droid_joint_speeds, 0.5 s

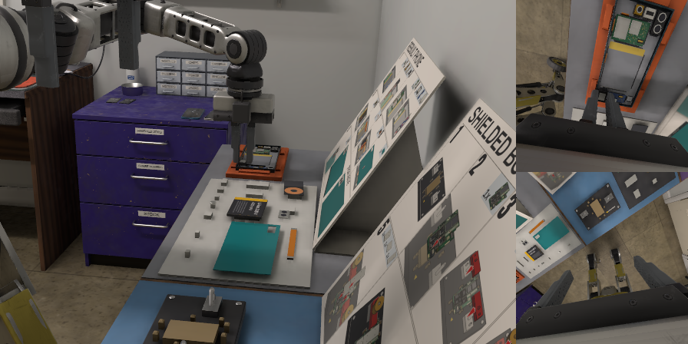R joints 123 19 -86 88 -59 105 -106, 384 -42 285, 0 0 -100, 0 -100 0, 110. L joints 64 103 -71 115 93 -81 -57, 291 472 31, 1 0 -100, 94 34 0, 15. Torso joints 347. Base. Camera 811 -517 394, -42 85 -33, 89 45 3

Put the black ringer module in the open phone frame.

[0.00, 0.00, 0.00, 0.00, 0.00, 0.00, 0.00, 0.00, -0.01, -0.02, -0.01, -0.03, 0.00, 0.01, 0.01, 1.00, 0.000, 0.000, 0.000, 0.000]
